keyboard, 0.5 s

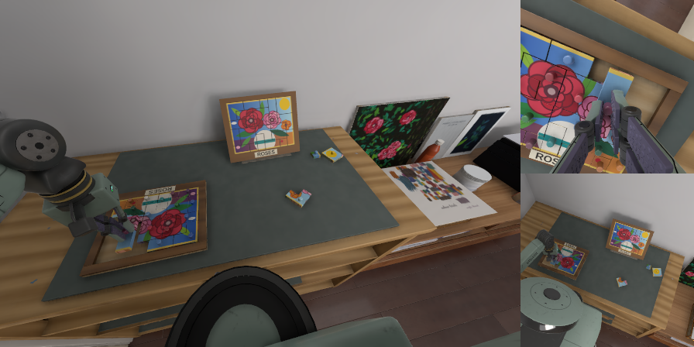R -323 387 184, 1 100 0, -82 0 -58, 9. Base. Camera 465, 0 73 68, 100 0 0

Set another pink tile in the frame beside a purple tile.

> a4 f7 s2 x9
